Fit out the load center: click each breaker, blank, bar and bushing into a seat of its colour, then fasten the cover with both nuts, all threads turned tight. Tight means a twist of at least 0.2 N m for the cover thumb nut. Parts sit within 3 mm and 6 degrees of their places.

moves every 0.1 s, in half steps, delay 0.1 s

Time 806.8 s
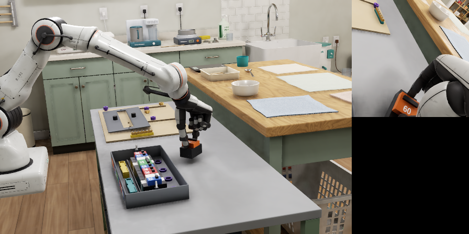C515 R504624635499600500558500582020t521538676i521596677m509563590r486559581l469559573e395523616

R424442492500538500500r499502499
R402462488498542499500
R394474486498544499500
R390482487499544502500
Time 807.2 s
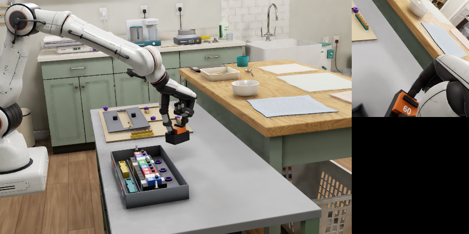C515 R490612633500600501578500562021t521538676i521596677m509564589r485561579l469560572e372510619

R386484486499544502500
R392496487498538501500
R404514488498532501500
R432538492499520504500
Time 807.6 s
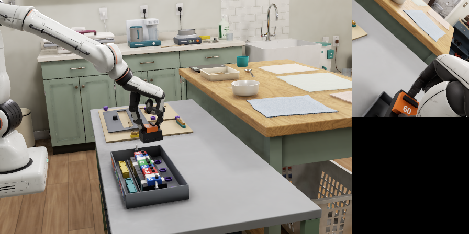C515 R466609630501600502594498534021t521538676i521596677m509564589r485561579l469560572e342505622

R468554495499508504500
R490558497
R498546499
R498528499
